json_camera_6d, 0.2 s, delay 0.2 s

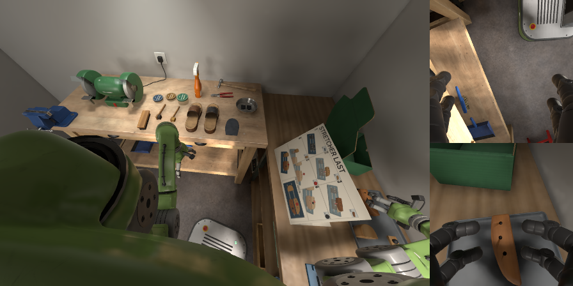R 764 258 671, 14 -19 97, 98 16 -11, 47, tips 18 -32 131, 18 31 131, -18 32 130, -18 -32 131. L -159 101 744, 7 54 84, -45 77 -46, 126, tips 18 74 147, 18 -74 147, -18 -74 147, -18 74 147. Base. Camera 1591, 0 -56 -83
{"right": {"position": [0.764, 0.258, 0.671], "rotation": [0.139, -0.968, -0.209, 0.980, 0.164, -0.110], "gripper": 0.047, "thumb": [0.018, -0.032, 0.131], "index": [0.018, 0.031, 0.131], "middle": [-0.018, 0.032, 0.130], "ring": [-0.018, -0.032, 0.131]}, "left": {"position": [-0.159, 0.101, 0.744], "rotation": [0.891, 0.341, -0.300, -0.448, 0.767, -0.459], "gripper": 0.126, "thumb": [0.018, 0.074, 0.147], "index": [0.018, -0.074, 0.147], "middle": [-0.018, -0.074, 0.147], "ring": [-0.018, 0.074, 0.147]}, "base": [0.000, 0.000, 0.000]}

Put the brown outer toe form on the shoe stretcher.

{"right": {"position": [0.767, 0.255, 0.678], "rotation": [0.138, -0.968, -0.212, 0.979, 0.165, -0.118], "gripper": 0.047, "thumb": [0.018, -0.032, 0.131], "index": [0.018, 0.032, 0.131], "middle": [-0.018, 0.032, 0.130], "ring": [-0.018, -0.032, 0.131]}, "left": {"position": [-0.160, 0.101, 0.743], "rotation": [0.891, 0.341, -0.300, -0.448, 0.769, -0.457], "gripper": 0.126, "thumb": [0.018, 0.074, 0.147], "index": [0.018, -0.074, 0.147], "middle": [-0.018, -0.074, 0.147], "ring": [-0.018, 0.074, 0.147]}, "base": [0.000, 0.000, 0.000]}
